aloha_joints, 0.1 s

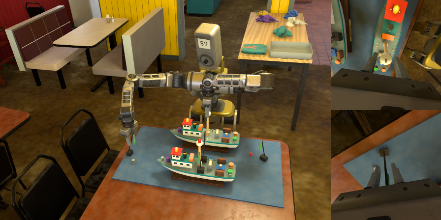R joints 111 60 -118 81 -78 82 122, 486 -398 117, 0 0 -100, -97 23 0, 30. L joints 124 21 -93 113 -57 86 0, 302 21 249, 0 0 -100, -100 0 0, 47. Torso joints 316. Base. Camera 1723 229 1212, -80 -26 -55, -27 96 -6
[2.160, 0.362, -1.631, 1.976, -1.000, 1.500, 0.003, 0.42, 1.937, 1.039, -2.058, 1.419, -1.362, 1.435, 2.124, 0.27, 0.316, 0.000, 0.000, 0.000]

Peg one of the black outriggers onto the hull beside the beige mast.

[2.160, 0.362, -1.631, 1.976, -1.000, 1.500, 0.003, 0.42, 1.939, 1.039, -2.058, 1.419, -1.361, 1.438, 2.124, 0.00, 0.316, 0.000, 0.000, 0.000]
